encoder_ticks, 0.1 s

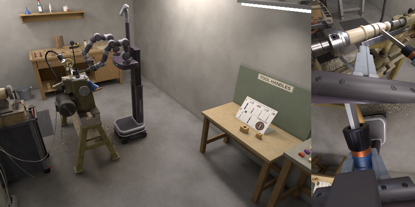R joints 7 23 46 73 20 51 -22, 435 -178 463, -17 28 -94, -2 -96 -28, 35. L joints -10 -3 82 78 146 48 13, 512 15 531, 74 -55 -38, -60 -80 -1, 0. Torso joints 976. Base. Camera 988 2731 1524, -41 -77 -49, -88 47 0
2128,2311,2573,2882,2270,2627,1802,35,1934,2016,2979,2939,3709,2592,2197,0,976,0,0,2048

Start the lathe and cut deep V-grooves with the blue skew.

2128,2317,2569,2876,2269,2632,1804,0,1935,2019,2978,2937,3708,2591,2198,0,976,0,0,2048
